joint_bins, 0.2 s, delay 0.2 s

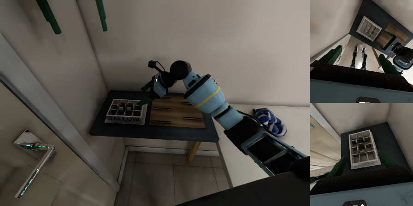R joints 75 21 -36 85 74 -77 -34, 607 -60 126, 22 72 -66, 96 -29 1, 93. L joints 145 -5 -107 22 -60 113 -152, 591 89 414, 0 0 -100, 0 -100 0, 110. Torso joints 442. Base. Camera 174 -19 498, 70 -16 -70, -23 -97 0

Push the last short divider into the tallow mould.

128 129 129 130 129 127 129 254 128 128 128 128 128 128 128 255 128 128 128 128
